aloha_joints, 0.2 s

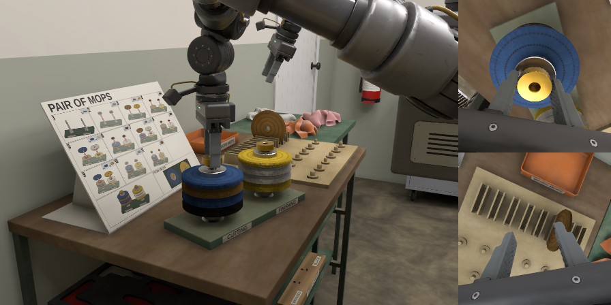R joints 135 46 -120 114 -71 8 -61, 552 -335 272, 41 0 -91, 53 -81 24, 50. L joints 119 27 -115 116 -69 18 37, 474 195 154, 0 0 -100, 65 -76 0, 41. Torso joints 714. Camera 93 914 405, 41 -87 -28, -90 -43 0
[2.077, 0.469, -2.011, 2.029, -1.197, 0.318, 0.652, 0.37, 2.360, 0.799, -2.090, 1.984, -1.244, 0.132, -1.057, 0.46, 0.714]

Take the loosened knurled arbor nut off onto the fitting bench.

[2.056, 0.479, -1.971, 2.025, -1.235, 0.315, 1.142, 0.28, 2.360, 0.799, -2.090, 1.985, -1.244, 0.131, -1.056, 0.46, 0.714]
